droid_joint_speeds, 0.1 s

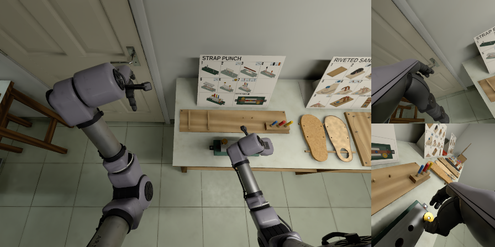R joints -11 4 96 -33 -88 96, 320 -398 93, 0 1 -100, -5 -100 -1, 41, tips 15 19 124, 23 75 125, 5 75 126, -11 40 66, -27 38 59. L joints 32 -15 116 164 110 172, 545 86 439, 0 1 -100, -100 1 0, 96, tips 15 12 123, 26 -105 124, 5 -106 125, -16 -106 122, -40 -102 103. Torso joints 671. Base. Camera 214 -13 918, 35 -9 -93, -24 -97 0

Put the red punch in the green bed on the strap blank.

[0.01, 0.58, 0.07, 0.58, 0.30, -0.50, 0.57, 0.000, 0.000, 0.000, 0.000, 0.000, 0.000, 0.000, 0.000, 0.000, 0.000, 0.000, 0.000, 0.000, 0.000, 0.000, 0.00, 0.02, 0.01, 0.01, 0.01, 0.00, 0.00, 0.000, 0.000, 0.000, 0.000, 0.000, 0.000, 0.000, 0.000, 0.000, 0.000, 0.000, 0.000, 0.000, 0.000, 0.000, 0.000, 0.000, 0.000, 0.00]
